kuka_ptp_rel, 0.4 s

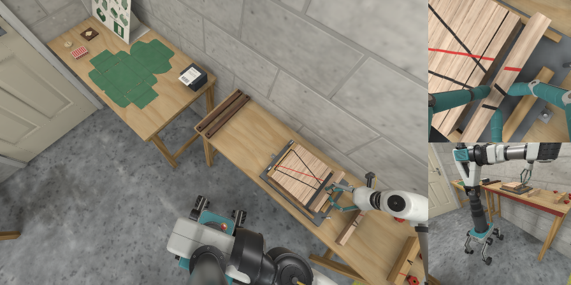R joints 98 104 -92 115 -78 78 -58, 378 -421 908, 18 25 -95, -35 -89 -30, 25, tips 0 -19 201, 18 6 198, -18 6 198. Torso joints 287. Base. Head 20 69. Camera 105 7 1786, 34 13 -93, 34 -94 -1

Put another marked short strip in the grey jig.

PTP_REL {A1 -0.71, A2 0.83, A3 -1.76, A4 0.05, A5 0.61, A6 -3.15, A7 -0.99}
GRIP(10.6)
